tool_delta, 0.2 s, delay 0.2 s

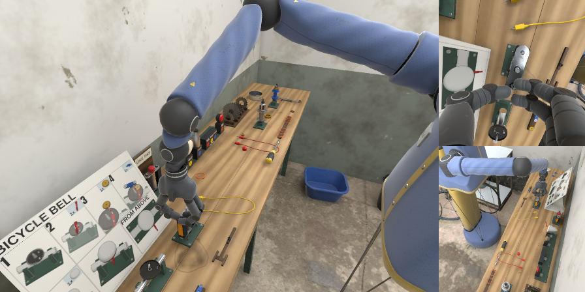R -110 626 553, 0 100 0, 97 0 -23, 1, tips 0 -13 159, 15 12 161, -15 9 159. Base. Camera 736, 1 54 84, 100 -2 0

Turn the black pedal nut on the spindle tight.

R500498499500500531499t500516490i500485491m500489494 B500500500
